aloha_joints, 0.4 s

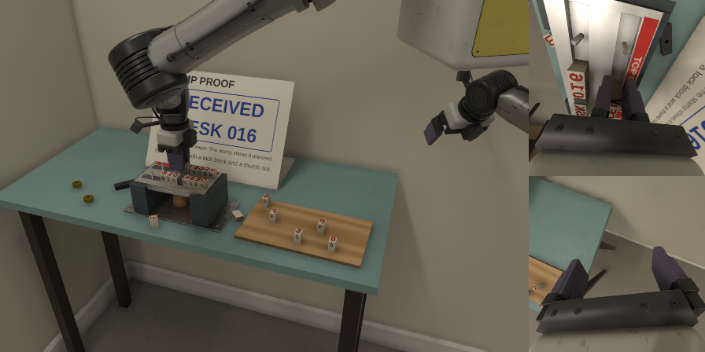R joints -33 1 -24 134 -24 -69 20, 262 -120 961, 57 0 -82, 0 -100 0, 94. L joints 19 59 -44 77 63 -64 -110, 414 519 871, 0 0 -100, 86 -51 0, 18. Torso joints 536. Base. Camera -592 498 1422, 84 -17 -52, -20 -98 0
[0.324, 1.028, -0.776, 1.347, 1.106, -1.116, -1.921, 0.19, -0.583, 0.026, -0.423, 2.331, -0.414, -1.197, 0.350, 1.00, 0.536, 0.000, 0.000, 0.000]

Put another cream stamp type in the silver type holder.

[0.317, 1.025, -0.778, 1.351, 1.100, -1.110, -1.912, 0.14, -0.584, 0.026, -0.423, 2.331, -0.414, -1.197, 0.350, 1.00, 0.536, 0.000, 0.000, 0.000]
